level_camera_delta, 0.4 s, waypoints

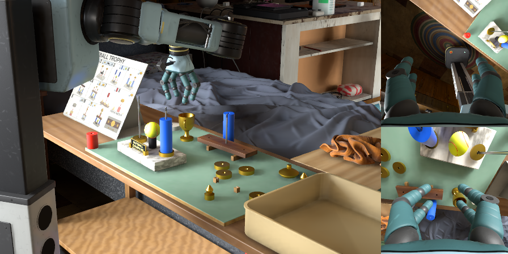R -33 458 1690, 2 100 5, -76 -1 65, 49, tips 19 -32 131, 19 32 131, -19 32 131, -19 -32 131. L -489 210 1750, 0 100 0, 95 0 -32, 112, tips 19 66 131, 19 -66 131, -19 -66 131, -19 66 131. Base. Camera 654, 0 31 95, 100 0 0

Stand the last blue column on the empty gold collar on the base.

R646535590519485484501t500500500i500501500m500501500r500499500 L500500500500500500500 B500500500
